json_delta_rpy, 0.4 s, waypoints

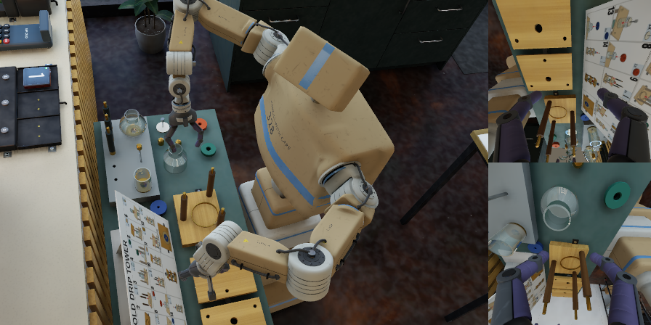R 324 -200 129, 0 35 -94, -100 0 0, 66, tips 0 -41 146, 0 41 147. L 412 262 179, -2 -17 -98, 99 -11 0, 90, tips 0 53 146, 0 -53 146. Base. Camera 614 665 1436, -29 -47 -83, -93 35 13

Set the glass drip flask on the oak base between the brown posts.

{"right": {"position": {"x": 22.7, "y": -39.4, "z": -21.9}, "rotation": {"roll": -0.3, "pitch": -0.2, "yaw": -6.1}, "thumb": {"thumb_x": 0.0, "thumb_y": -0.5, "thumb_z": -0.1}, "index": {"index_x": 0.0, "index_y": 0.5, "index_z": -0.1}}, "left": {"position": {"x": 0.0, "y": -0.2, "z": -0.1}, "thumb": {"thumb_x": 0.0, "thumb_y": 0.2, "thumb_z": 0.0}, "index": {"index_x": 0.0, "index_y": 0.3, "index_z": -0.3}}, "base": {"forward": 0.2, "left": 0.1, "turn_left": 0.0}}
